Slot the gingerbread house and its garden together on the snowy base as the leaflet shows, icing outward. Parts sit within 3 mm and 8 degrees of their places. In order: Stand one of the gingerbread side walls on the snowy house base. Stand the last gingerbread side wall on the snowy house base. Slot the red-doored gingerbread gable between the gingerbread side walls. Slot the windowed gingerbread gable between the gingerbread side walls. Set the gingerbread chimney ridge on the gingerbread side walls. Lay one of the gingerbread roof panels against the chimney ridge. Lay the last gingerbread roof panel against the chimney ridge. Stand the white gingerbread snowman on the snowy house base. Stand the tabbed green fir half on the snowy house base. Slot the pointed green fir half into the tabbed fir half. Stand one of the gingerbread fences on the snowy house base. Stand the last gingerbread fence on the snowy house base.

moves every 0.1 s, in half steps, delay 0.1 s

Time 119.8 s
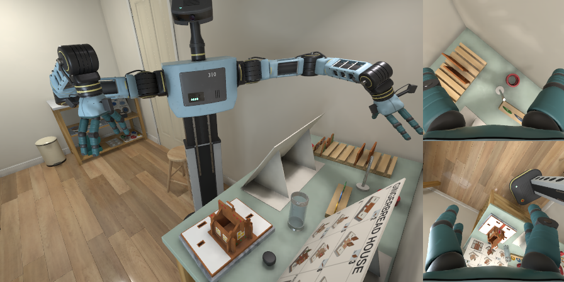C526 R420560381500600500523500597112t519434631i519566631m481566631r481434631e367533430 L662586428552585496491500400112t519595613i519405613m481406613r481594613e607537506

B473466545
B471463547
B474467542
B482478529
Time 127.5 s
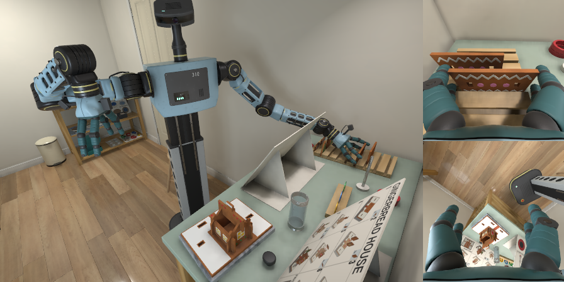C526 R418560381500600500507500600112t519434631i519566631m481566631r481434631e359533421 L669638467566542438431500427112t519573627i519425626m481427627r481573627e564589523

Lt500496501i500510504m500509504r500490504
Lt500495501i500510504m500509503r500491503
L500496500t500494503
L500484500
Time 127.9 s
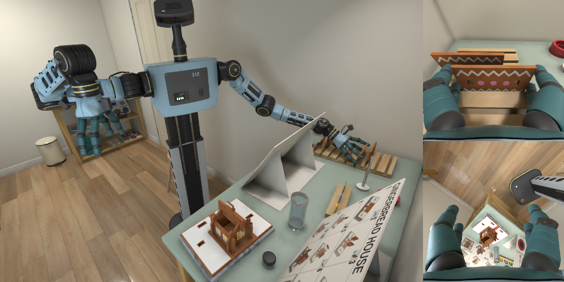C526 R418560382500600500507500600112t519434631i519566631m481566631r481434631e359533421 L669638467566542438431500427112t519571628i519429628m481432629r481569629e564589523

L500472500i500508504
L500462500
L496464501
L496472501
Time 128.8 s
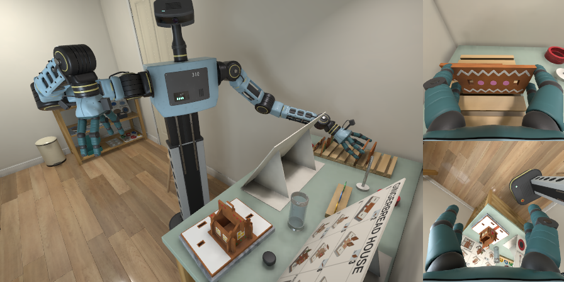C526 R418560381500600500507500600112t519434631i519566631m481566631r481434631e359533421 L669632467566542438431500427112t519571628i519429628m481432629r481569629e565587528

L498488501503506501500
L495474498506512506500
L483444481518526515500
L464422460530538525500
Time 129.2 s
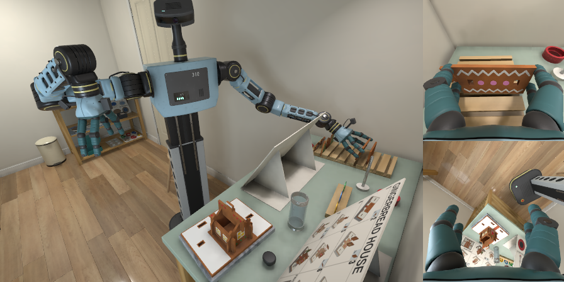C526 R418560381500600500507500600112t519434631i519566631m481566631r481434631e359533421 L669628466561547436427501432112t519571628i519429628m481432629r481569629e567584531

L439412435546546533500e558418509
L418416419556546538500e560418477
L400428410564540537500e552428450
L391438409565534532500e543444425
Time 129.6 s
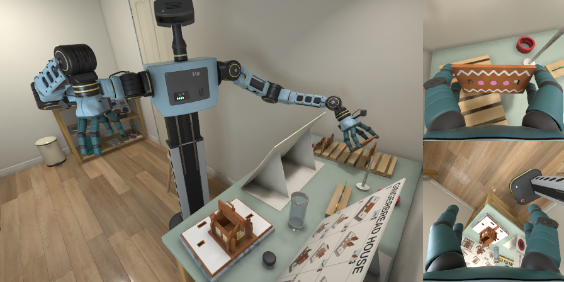C526 R418560382500600500507500600112t519434631i519566631m481566631r481434631e359533421 L656615452532573440412501453112t519571628i519429628m481432629r481569629e576572530

L385448409558528526500t500496502i500507503m500507503r500491504e529464413
L382456408550524521500e513480406
L377464406537520514500
L374468403527516510500
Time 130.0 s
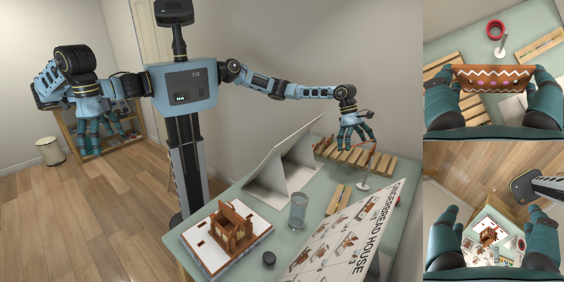C526 R418560381500600500507500600112t519434631i519566631m481566631r481434631e359533421 L637609437515591462406501467112t519571628i519429628m481432629r481568630e580567516

L372472401517512505500
L372476401510508503500
L372478401e478516431
L374480403503502501500e473516423
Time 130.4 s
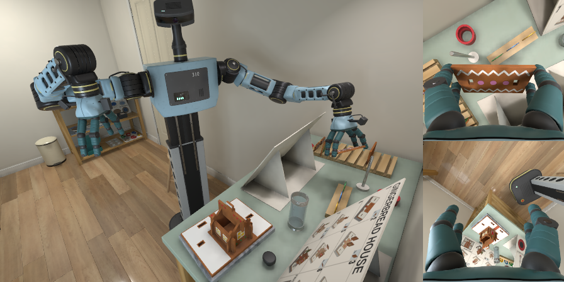C526 R418560381500600500507500600112t519434631i519566631m481566631r481434631e359533421 L616605420511594469404502472112t519571628i519429628m481431629r481568630e578569505

L375478400505500502500e466510410
L377478399508496504500e461500397
L377476397510498505500e454488387
L375476400515502505500e443476380
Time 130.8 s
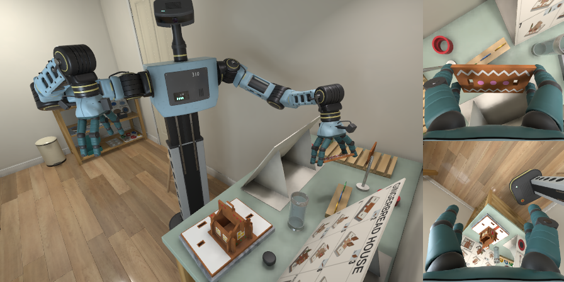C526 R418560381500600500507500600112t519434631i519566631m481566631r481434631e359533421 L595602403510596473404501470112t519571628i519429628m481431629r481568630e572570489

L374476403517510505500
L372476408518520504500
L367478418518538502500
L361482431515556501500
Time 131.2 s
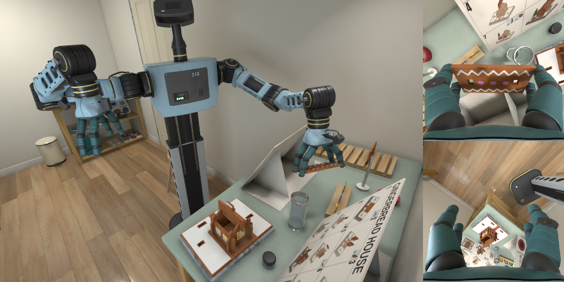C526 R418560381500600500507500600112t519434631i519566631m481566631r481434631e358533421 L574599386505598483402501481112t519571628i519429628m481431629r481568630e561562470

L353490450509576501500
L349498469503592501500e442494457
L348510490492604503500e464526487
L349522505480608509500e481550507
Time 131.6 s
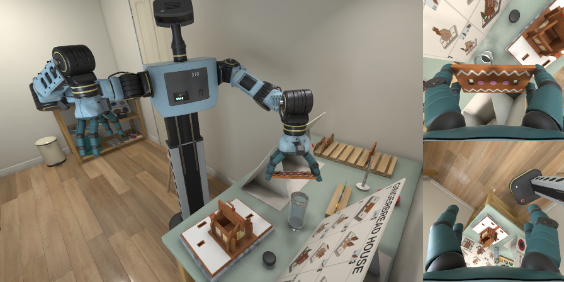C526 R417560381500600500507500600112t519434631i519566631m481566631r481434631e358533421 L548598379497599486405501530112t519571628i519429628m481431629r481568630e551560461

L359542510468602522500e494572530
L372558505461590533500
L399572491467562533500
L424578476477536525500
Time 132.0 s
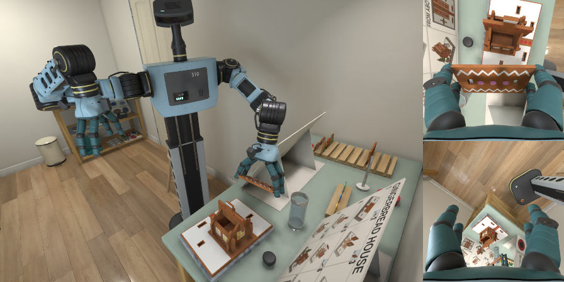C526 R418560381500600500507500600112t519434631i519566631m481566631r481434631e359533421 L526606378474593475433501574112t519571628i519429628m481431629r481568630e549572466

L442576469
L454568472
L467552478
L478538485
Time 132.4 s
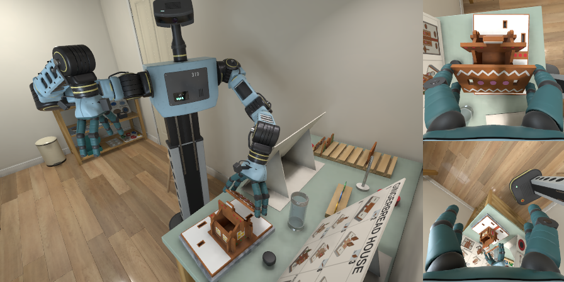C526 R417560381500600500507500600112t519434631i519566631m481566631r481434631e358533421 L516618372467591473438500579112t519571628i519429628m481431629r481568630e543574464

L486526490
L492518494
hold
L498504501
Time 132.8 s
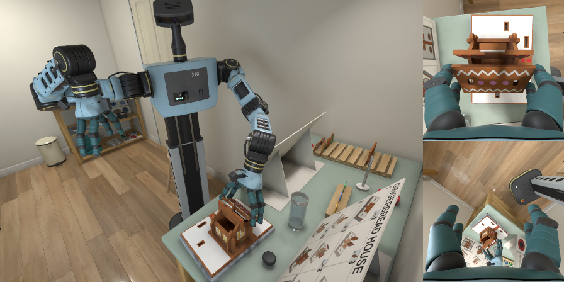C526 R418560381500600500507500600112t519434631i519566631m481566631r481434631e359533421 L514622371467590473438501578112t519571628i519429628m481431629r481568630e540573462

Lt500497501m500509503
hold
hold
hold
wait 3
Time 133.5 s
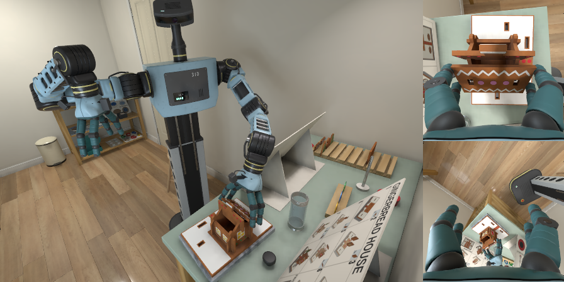C526 R418560381500600500507500600112t519434631i519566631m481566631r481434631e359533421 L514622371467590473438501578112t519571628i519429628m481432630r481569630e540573462

hold
hold
hold
hold
L504498505
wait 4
L501494502502500499500
L501492502501500497500
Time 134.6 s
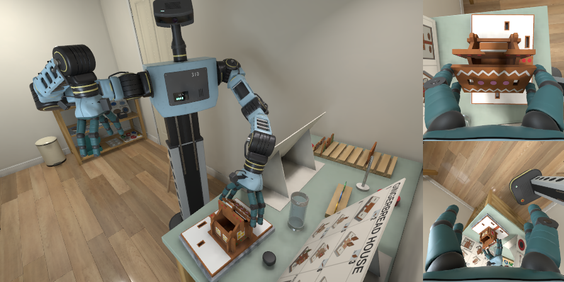C526 R418560381500600500507500600112t519434631i519566631m481566631r481434631e359533421 L515622371467590473438501578112t519571628i519429628m481432630r481569630e540573462

hold
L499498503
L499500503
L496504501
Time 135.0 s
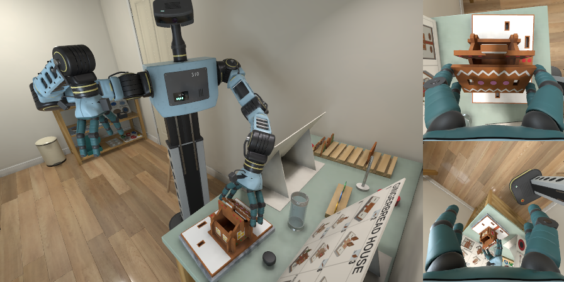C526 R417560381500600500507500600112t519434631i519566631m481566631r481434631e359533421 L514622370468591473438501578112t519571628i519429628m481432630r481569630e540573462

L496508499
L496510499
hold
L499502503
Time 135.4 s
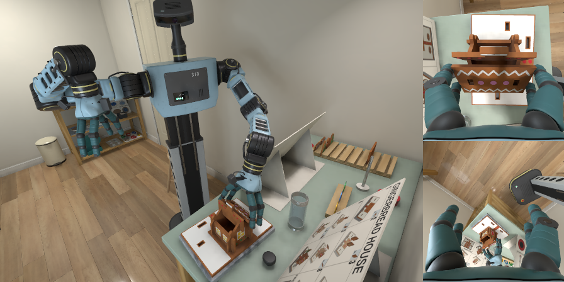C526 R417560381500600500507500600112t519434631i519566631m481566631r481434631e359533421 L514623370468591473438501578112t519571628i519429628m481432630r481569630e539572461

hold
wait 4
L498504501t500494503i500511504m500513504r500487504
L496506499t500495502i500508503m500510503r500490503
L496506499t500498500i500503501m500503501r500497501
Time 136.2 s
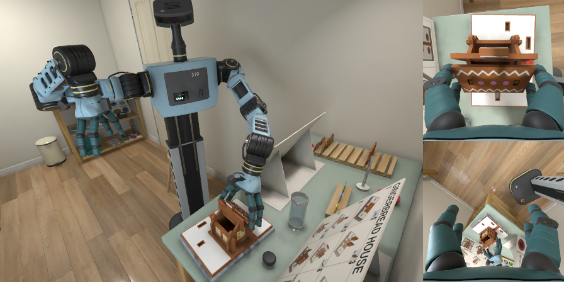C526 R418560381500600500507500600112t519434631i519566631m481566631r481434631e359533421 L513624370468591473438501578112t519571628i519429628m481432630r481568630e538572461

Lt500501499i500498499m500498499r500501499
Lt500504498i500496498m500496498r500503498
Lt500506497i500495497m500495497r500505497
Lt500517490i500485490m500483490r500518489
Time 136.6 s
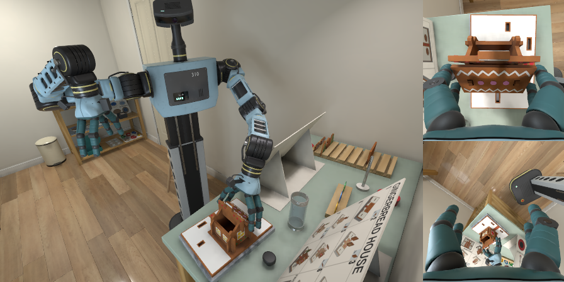C526 R418560381500600500507500600112t519434631i519566631m481566631r481434631e359533421 L513625369468591473438501578112t519573627i519426627m481430628r481571628e537572461

Lt500512492i500487491r500516490
Li500491494
Lt500501499r500504497
hold
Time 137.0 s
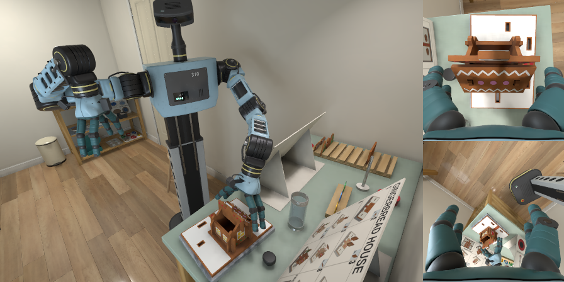C526 R418560381500600500507500600112t519434631i519566631m481566631r481434631e359533421 L513625369468591473438501578112t519585619i519414619m481415620r481586619e537572461

L502496506
L508486510
L519472517
L537446532
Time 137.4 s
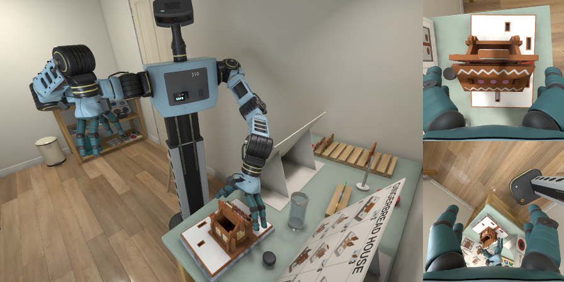C526 R417560381500600500507500600112t519434631i519566631m481566631r481434631e359533421 L514623370468591473438501578112t519586619i519413618m481414619r481586619e539573462

L556420544502498499500e554504527
L576406547509480490500e555492523
L595404541519460483500e545470507
L611412526529436475500e526446482
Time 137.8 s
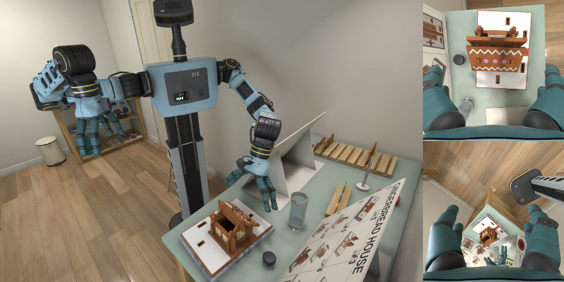C526 R418560381500600500507500600112t519434631i519566631m481566631r481434631e358533421 L525609377475593474431501572112t519586619i519413619m481414619r481586619e549572466

L624422513537420472500
L632434508531412480500
L639442508516410490500
L643450515492420501500
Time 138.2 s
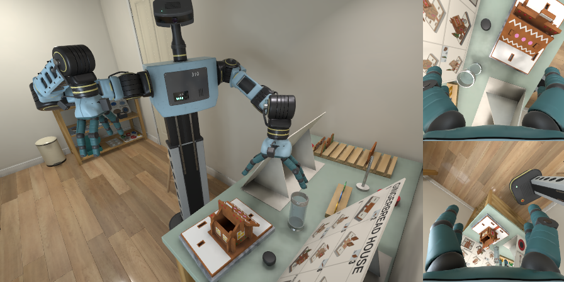C526 R417560381500600500507500600112t519434631i519566631m481566631r481434631e358533421 L547598378495599484405501533112t519586619i519413619m481414619r481586619e552562462

L647456526470434504500
L646462541450456507500e584550600
L641466556438476505500e584566629
L637468570433490503500e574566648
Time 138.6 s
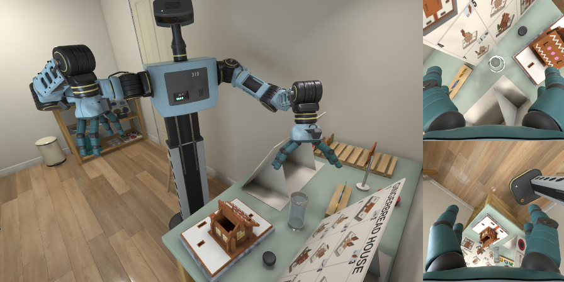C526 R418560381500600500507500600112t519434631i519566631m481566631r481434631e358533421 L571591383499592461400500502112t519586619i519413619m481414619r481586619e565567477

L631470577437496501500e560552651
L620472576448500502500e542534631
L606476571460502501500
L578482553475502500500
